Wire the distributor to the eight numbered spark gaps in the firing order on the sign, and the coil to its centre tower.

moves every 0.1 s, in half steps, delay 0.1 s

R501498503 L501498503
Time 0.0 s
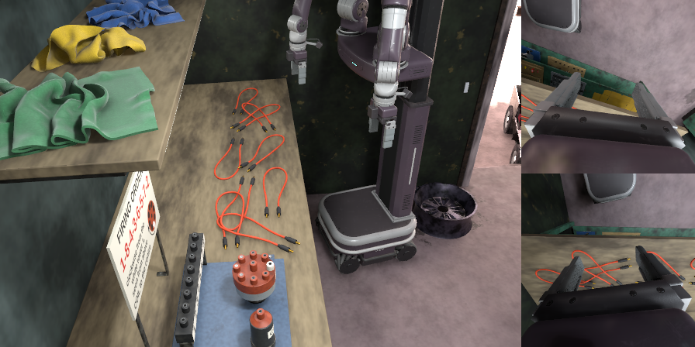C536 R523709703500600500524500403094e548589722 L583707572500600501524501403094e593593610

R501502503 L501502503
R501512503e500514500 L501510503e500514500
R502518501e502520501 L501518503e502520501
R502514501e502516501 L501514503e502516501
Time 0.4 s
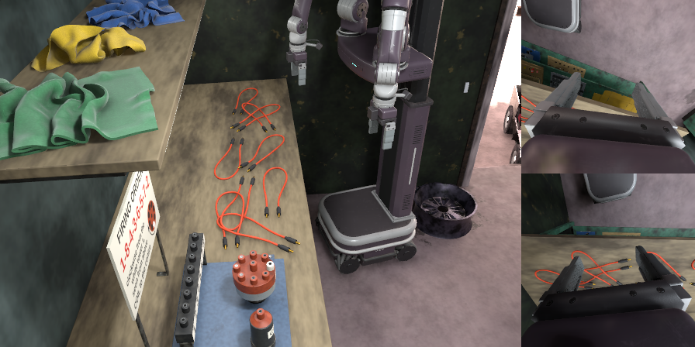C536 R523711703500600501524500403094e548590722 L583709572500600501524501403094e593594610

L502502501
hold
hold
hold
R495486511 L489496517500504504460
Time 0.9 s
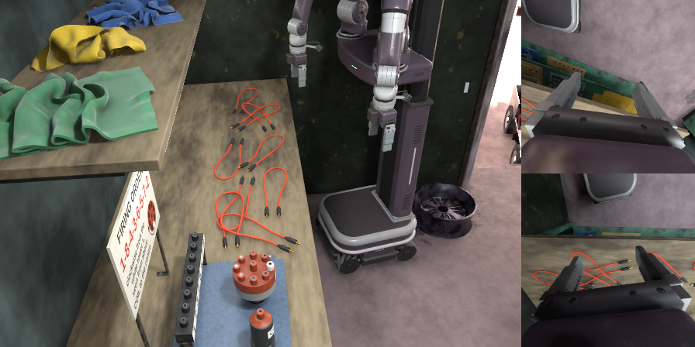C536 R523712703500600501524500403094e548592722 L583710572500600501524501403094e593596610

R487470518 L472492533501508507460
R476452526 L454486553501514512460
R468442533 L440484567502518514470
R464434536 L433482576503522517500
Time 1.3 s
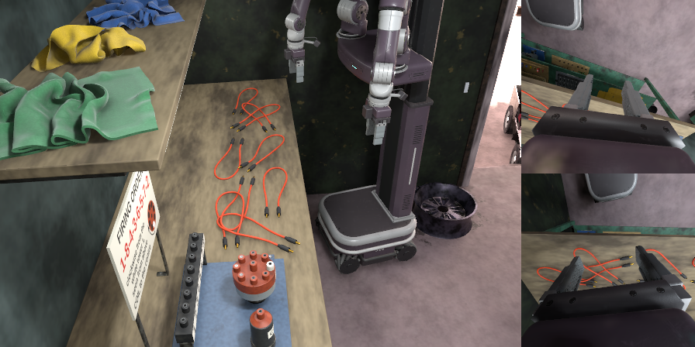C536 R519705706500600500524500403094e550587728 L575709580494600502516503401026e591592616

R467434535500500500500 L427480580502526519500
R473448527 L426480582502528519500
R481464520 L426480582502530519500
R490482511500500500500 L426482582502530519500
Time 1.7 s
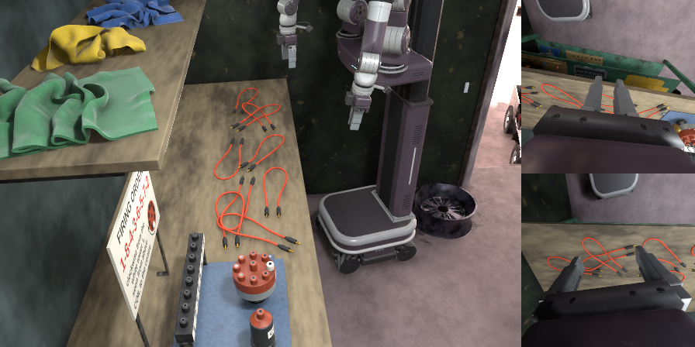C536 R513693712500600500524500403094e554584733 L562706594485599504500504400024e588589624

R497492505 L425480584502532519500
L425480584503532517500
L428480583503530517500
L430480579502530519500
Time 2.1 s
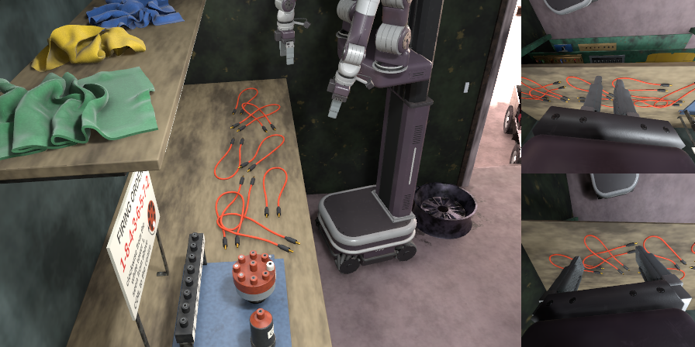C536 R511691713500600500524500403094e554583735 L546702611475596509477503403024e585588633

L436480575503528517500
L448482559502522514500
L464488542502514510500
L482492522502508505500
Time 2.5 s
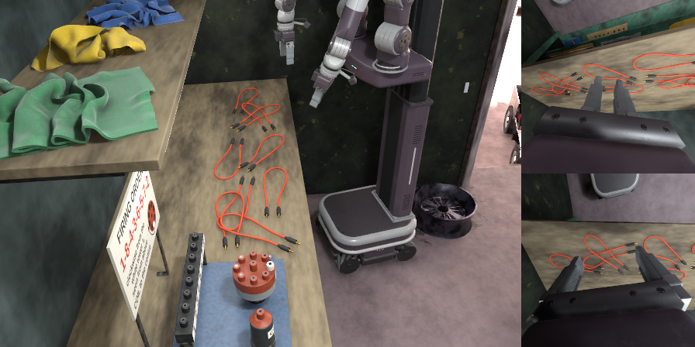C536 R511691713500600500524500403094e554583734 L533699626467593515459500409024e584588640

hold
L501496503
hold
hold
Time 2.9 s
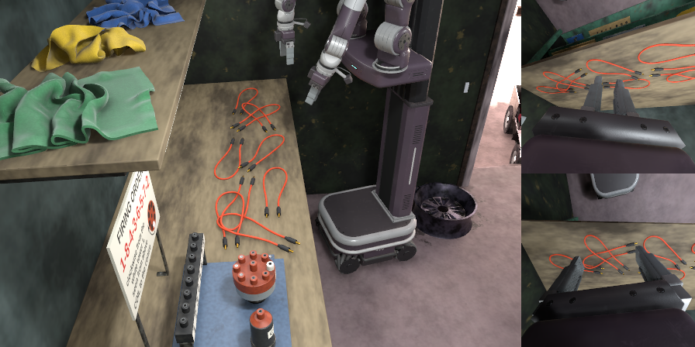C536 R511691713500600500524500403094e554583734 L530698628466592517456500410024e583588641

hold
hold
R503498504 L504498502
hold
R504498502
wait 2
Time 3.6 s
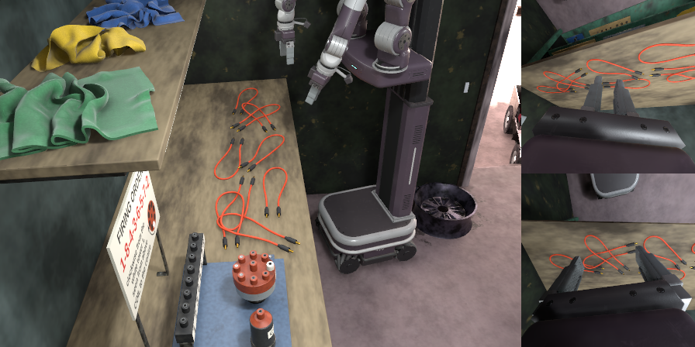C536 R512691714500600500524500403094e554583735 L530698629466592517456500410024e583588641

B500502500
B501506499
B503513497
B505521496
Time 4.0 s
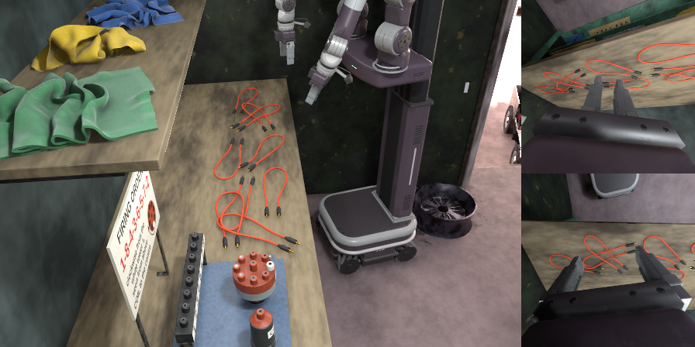C536 R512691713500600499524499403094e554583734 L530698628466592517455500410024e583588640

B507529495
B509535494
B510541492
B511547491
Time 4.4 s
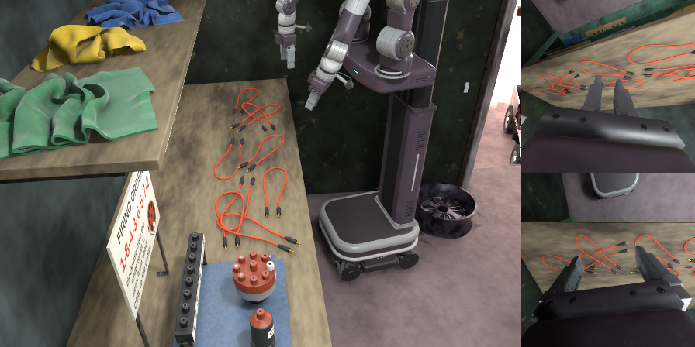C536 R512691701500600500522499402094e555583723 L529698615466592518454500411024e582588629

B513552490
B514557489
B515561489
B515565488
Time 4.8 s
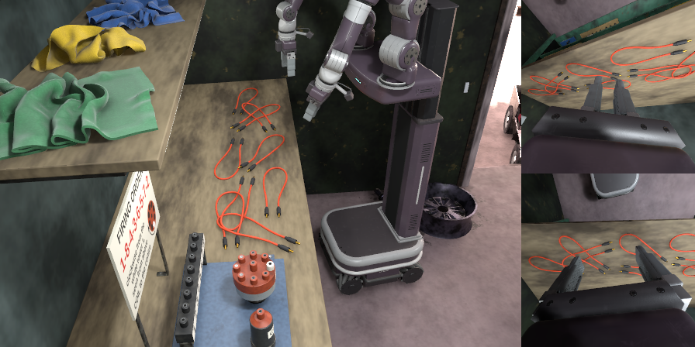C536 R512691680500600499519499402094e555583702 L526698594466592519451500413024e580588607

B516568487
B517569487
B518570487
B517571487
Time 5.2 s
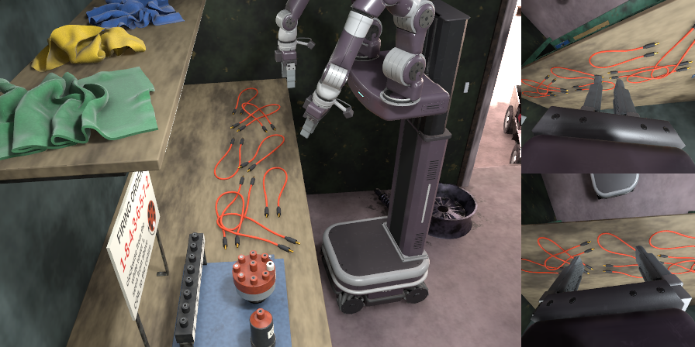C536 R510691654500600500515500401094e555583674 L522698567467592520448500415024e576588579

B517571487
B517569487
B517568487
B516566487
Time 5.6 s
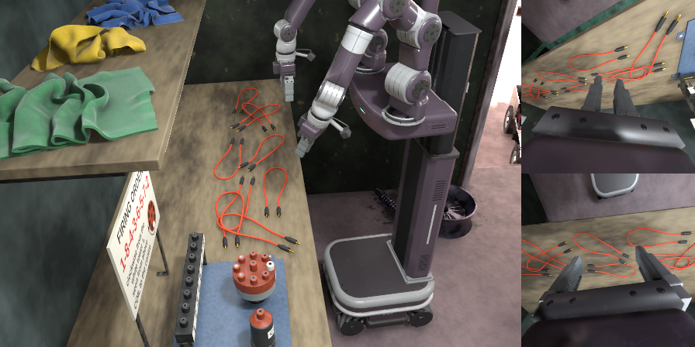C536 R508691626500600500511500401094e553583646 L516698540468592521445500417024e571588550

B515562488
B514558489
B513554490
B512549491
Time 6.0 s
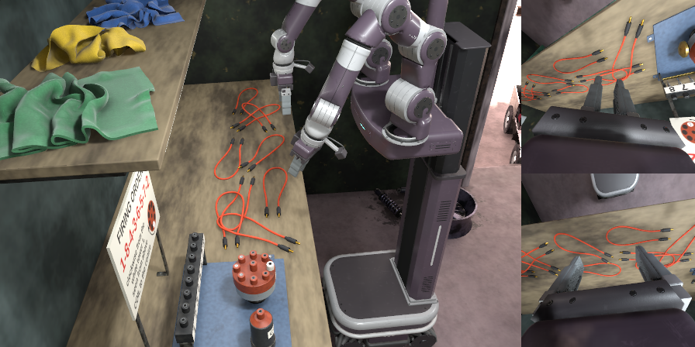C536 R505691603500600500508500400094e551583620 L510698516469592523442500419024e565588523

B510543492
B509537493
B507530494
B506523496
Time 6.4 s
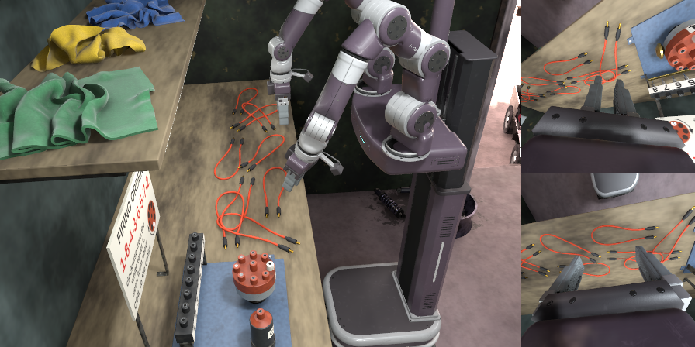C536 R503691587500600500506500400094e549583602 L505698500469592523440500420024e561588505

B504516497
B502509498
hold
hold
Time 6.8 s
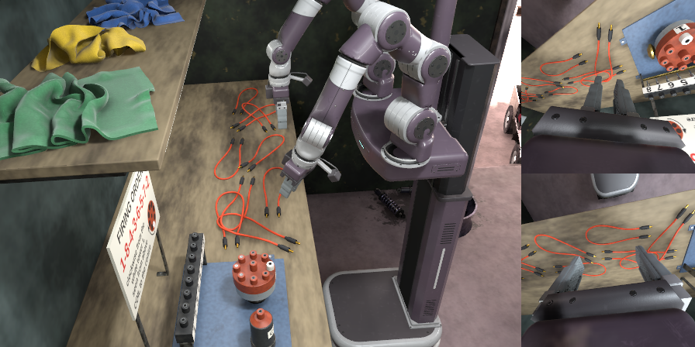C536 R502691582500600500505500400094e548583595 L504698495470592524439500421024e559588498

hold
hold
hold
hold
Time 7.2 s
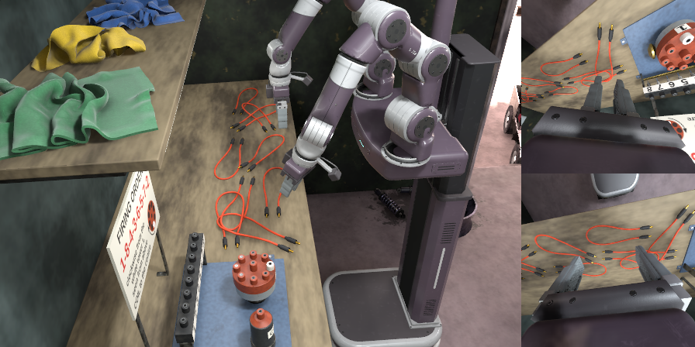C536 R502691583500600500505500400094e548583595 L504698495469592523439500421024e559588498

hold
hold
R502514510500502500460
R498532517500502500460
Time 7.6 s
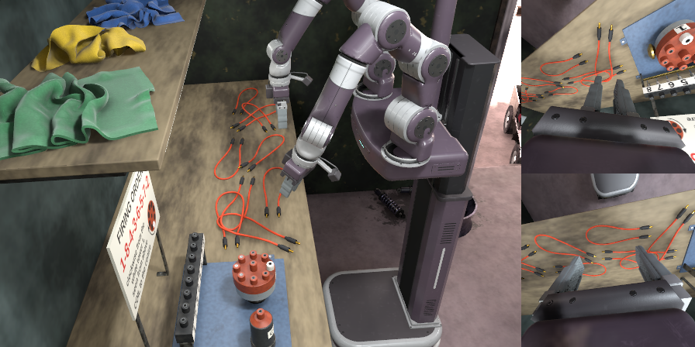C536 R502691582500600500505500400094e548583595 L504698495469592523439500421024e559588498

R496552527500504500460
R494570535500504500462
R494582539502506501500
R494586544501506503500
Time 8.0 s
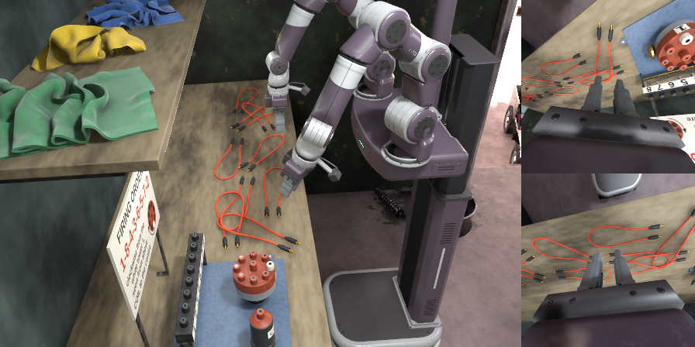C536 R501704588501600500502500400023e540588596 L504698495469592523439500421024e559588498

R494588544501506503500
R494588544502506501500
R492588543501506503500
R494588544499506502500
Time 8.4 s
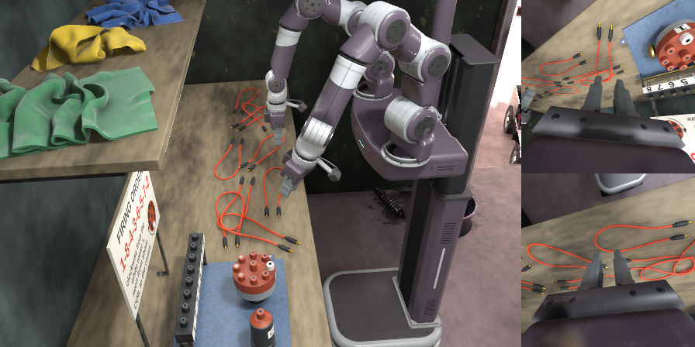C536 R499723597501600500497500400023e527600599 L504698495469592523439500421024e559588498

R495584542499506502500
R495576538502506501500
R495560529
R497540521501504503500
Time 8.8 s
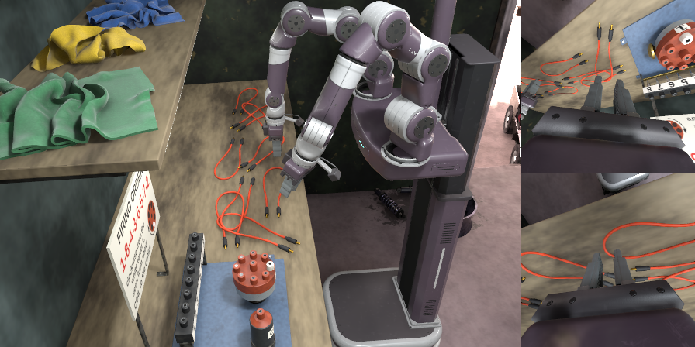C536 R497741605501600500493500400023e516614605 L504698495469592523439500421024e559588498

R501520512
hold
hold
R500498500
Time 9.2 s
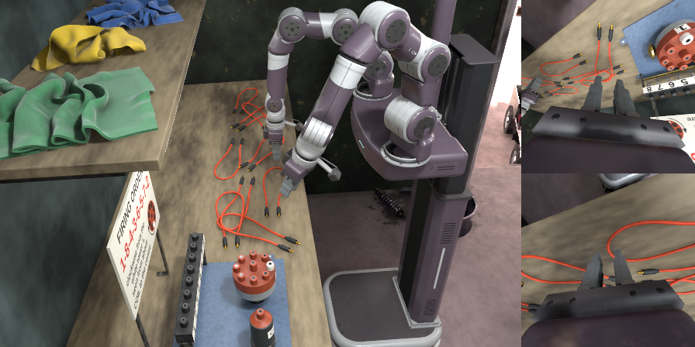C536 R497745607500600500492500400023e514619607 L504698495469592523439500421024e559588498

hold
hold
R503516499
R503532499
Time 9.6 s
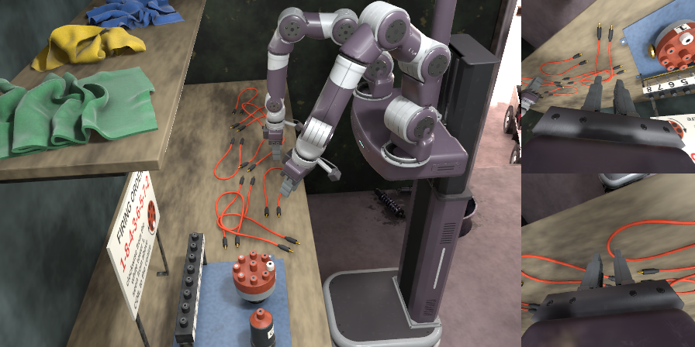C536 R497745607500600500492500400023e514620607 L504698495469592523439500421024e559588498

R503536499
R503528499
R503520499
R503516499
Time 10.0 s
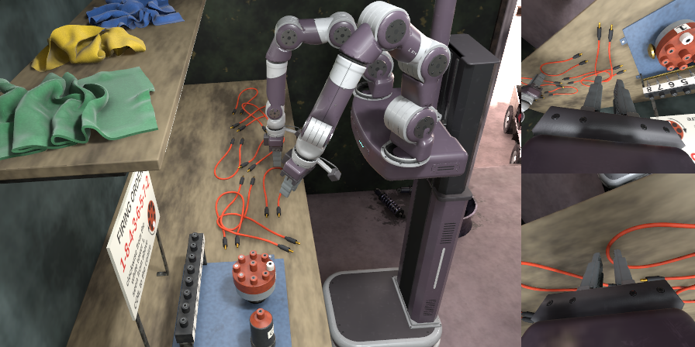C536 R497752607500600500492500400023e511626607 L504698495469592523439500421024e559588498

R503514499
R502514501
R502514501
R500512500
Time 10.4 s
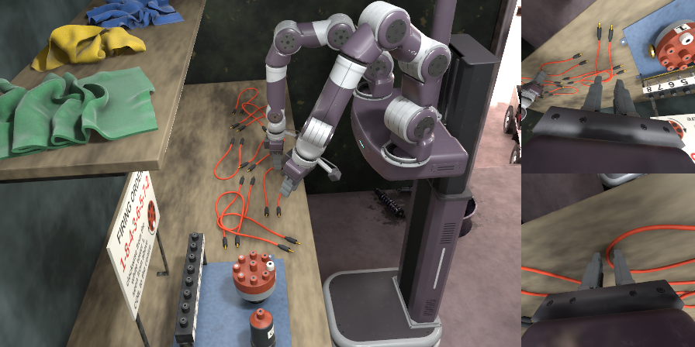C536 R497756607500600500492500400023e510629606 L504698495469592523439500421024e559588498

R500508500
hold
hold
hold
R503502499
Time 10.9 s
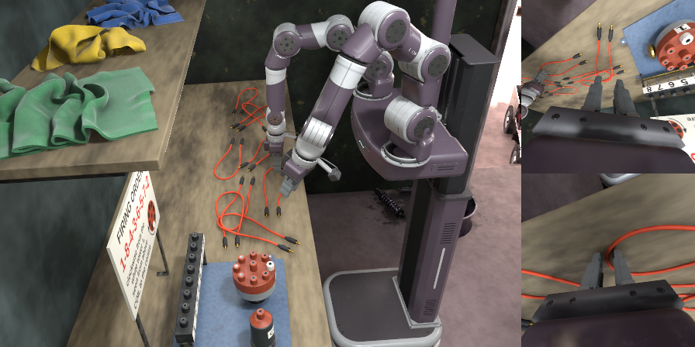C536 R497758607500600500492500400023e509631607 L504698495469592523439500421024e559588498

R503506499
hold
R502502501
hold
hold
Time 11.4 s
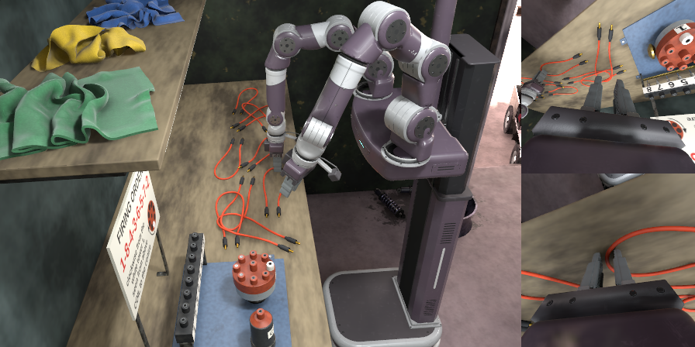C536 R497758607500600500492500400023e509632606 L504698495469592523439500421024e559588498

R502500501
R502498501500498500477
hold
hold
hold
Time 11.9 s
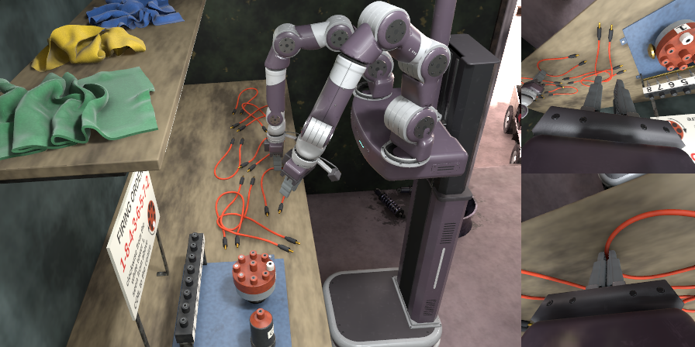C536 R497758607500600500493500400006e509632606 L504698495469592523439500421024e559588498

hold
hold
R503480499
R504458497
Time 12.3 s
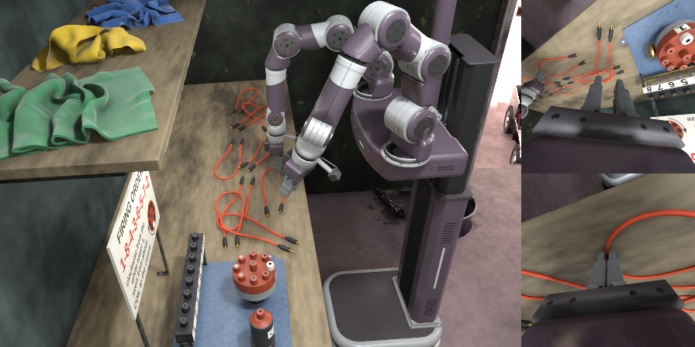C536 R497758607500600500493500400006e509632606 L504698495469592523439500421024e559588498

R504442493500494500500
R501436489501488503500
R499434484502478505500
R497436479502470505500
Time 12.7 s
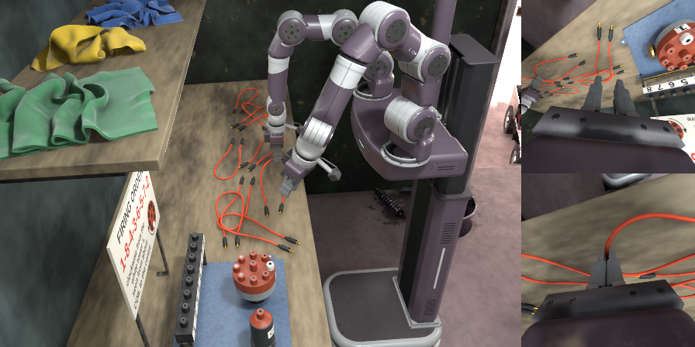C536 R497745605498600500499500400006e513621605 L504698495469592523439500421024e559588498

R494438475504466506500
R495440473504464506500
R495442473503462508500
R494442472505462509500
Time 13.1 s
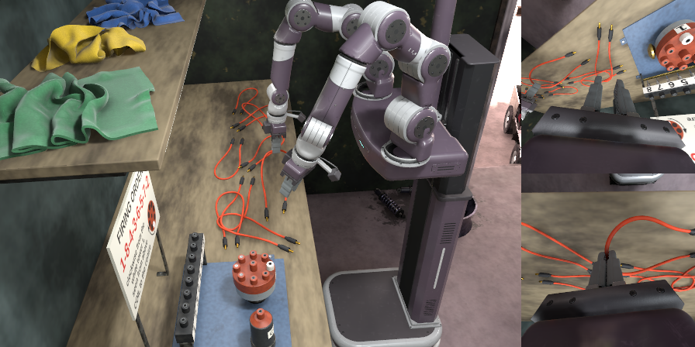C536 R496731599492600502528504404006e522607600 L504698495469592523439500421024e559588498

R493444474505464507500
R494446475505464507500
R494448475505464509500
R495448473506464510500
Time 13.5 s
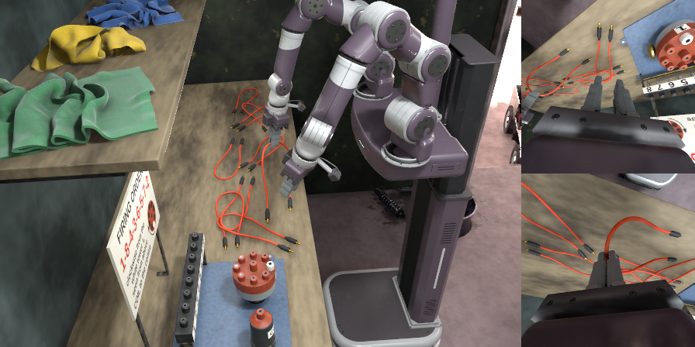C536 R494720594486599503550509414006e528600597 L504698495469592523439500421024e559588498

R494448472507464508500
R494446472507464508500
R493446474507464508500
R494450475507466508500
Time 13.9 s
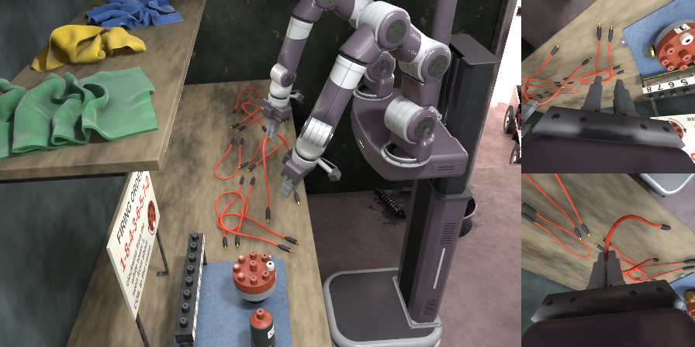C536 R492709588478598503570518431006e536593594 L504698495469592523439500421024e559588498

R496468485504478506500e520486496 Le491492496
Re505494498
hold
R502500501
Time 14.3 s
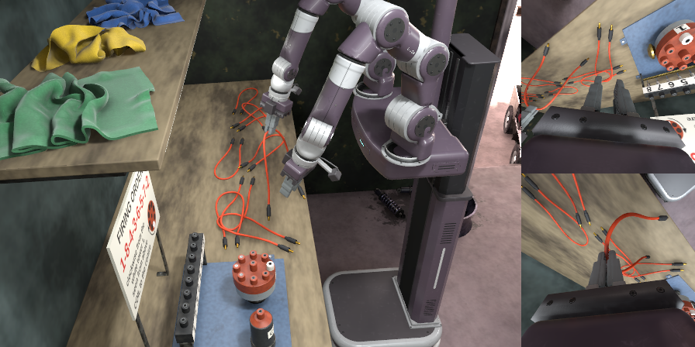C536 R491704585475597502578522441006e541589593 L504698495469592523439500421024e557587497

hold
hold
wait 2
R501492498502496501500 L504500502498500499540
R498474486504482504500 L504504506496504496540
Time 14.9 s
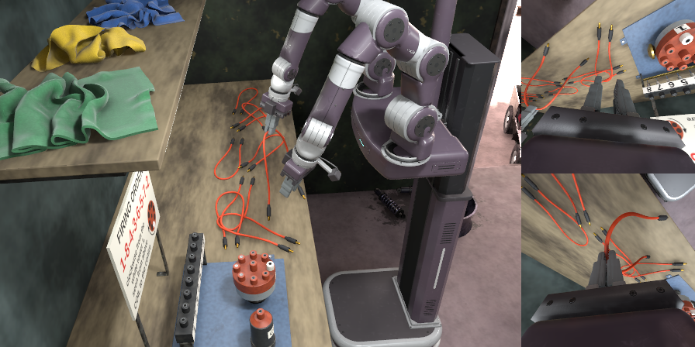C536 R491704585475597502578522441006e541589593 L504698495469592523439500421024e557587497

R496454476509470509500 L505510509488508492540
R497446470510466512500 L506518514481514488518
R496448467510466512500 L508522520476518490500
R494448466510464512500 L507524521473520496500
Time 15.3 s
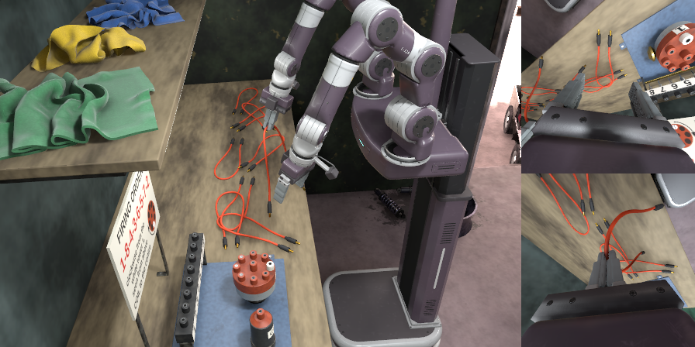C536 R490696581469595502585529457006e547585592 L504700497476596517435497424080e554587499

R495450464510464512500 L504526524475520501500
R497452461510466512500 L502526528478520505500
R500458455510470512500 L503524526480520508500
R504474451506476510500 L502520523488516512500
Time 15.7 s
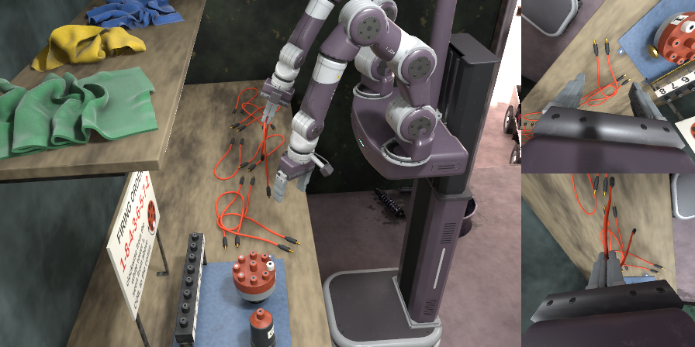C536 R489686573460592501590539483006e555581592 L505706502478598503424485437080e547587504

R509490451504484506500 L502520523494514513500
R511504454500490504500e502500492 L503520526500512513500e552542512
R512518461498496504500 L503522530505510513500
R509518473e495508488 L504522529508508511500e550546502
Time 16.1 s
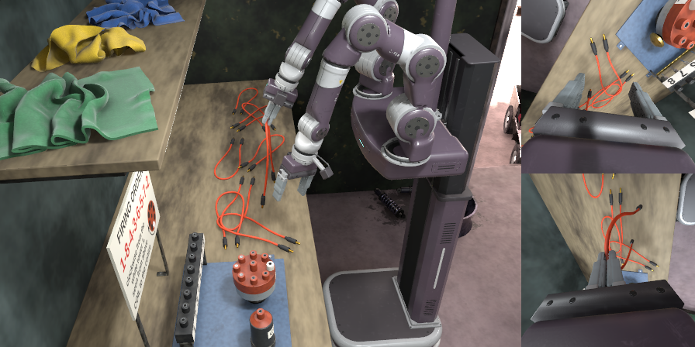C536 R490683563456590498590544496006e557581589 L505712507470595499420474446080e552593508

R507510486e496502494 L506518525511506510500e525530499
R504506493 L503516521512504508500
R503506495e497500496 L497516523516504508500e500520496
R503508495e497498496 L499520529522504506500e491522491
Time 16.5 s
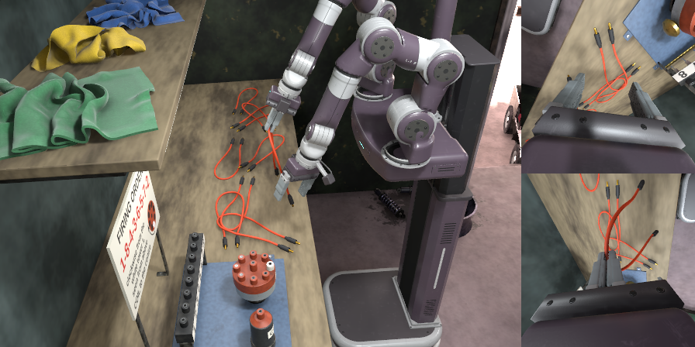C536 R491686558455589498589545496006e556583587 L505716512464593507419472448080e559601509

R503510495 L502524532527502504500
R503512495 L506524534533498501500
R504510497499500502500 L508522533535496497500
R502512501 L507520530534496494500
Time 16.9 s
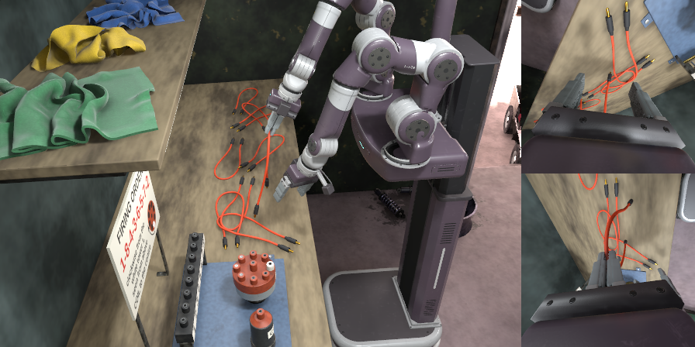C536 R491688557455589498589545496006e555584585 L505721518461589525419480444080e556606507

R502512501 L505518527530496493500
R502512501 L505512521524496492500
R502510501 L504506515516498495500
L504502506508498497500
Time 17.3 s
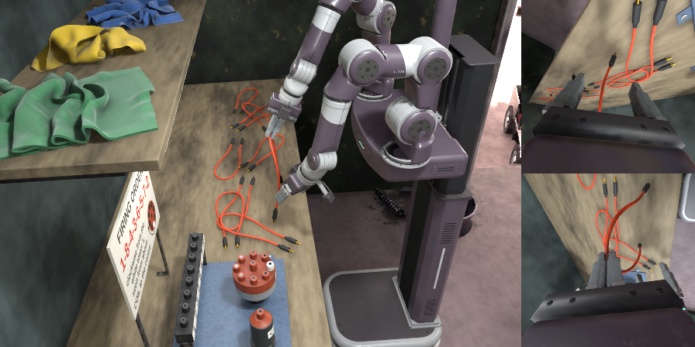C536 R491691557454589497589545496006e554586584 L506725524464583542421497439080e548611503

hold
hold
hold
hold
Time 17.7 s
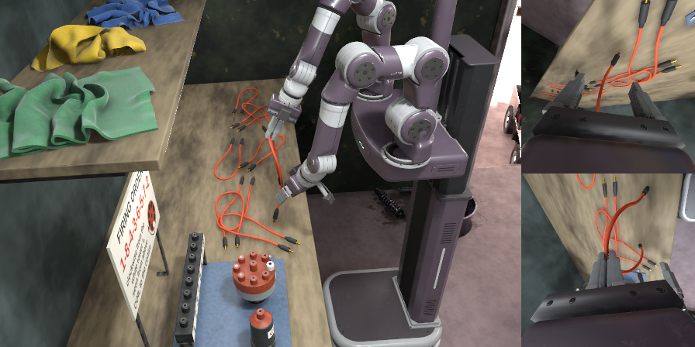C536 R492692557454589497589545496006e553586584 L506725525465582545421500438080e547612502

L502502501498502495465
L504508502493504488500
L504512500488506479500
L505516498484508474500
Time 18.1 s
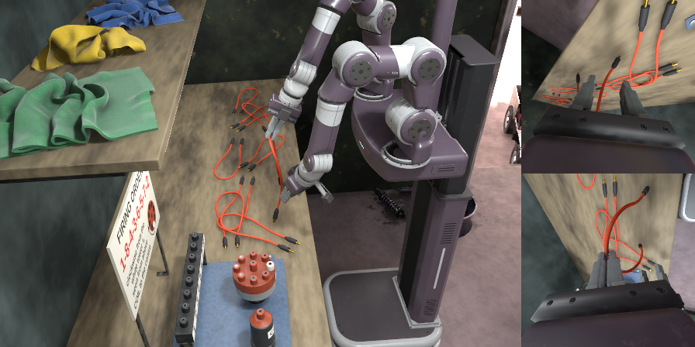C536 R492692557454589497589546496006e553586584 L506726525471586543420503440045e545611503

L504518497477512475500
L504518497473514478500
L504518497470516483500
L504518497470518488500
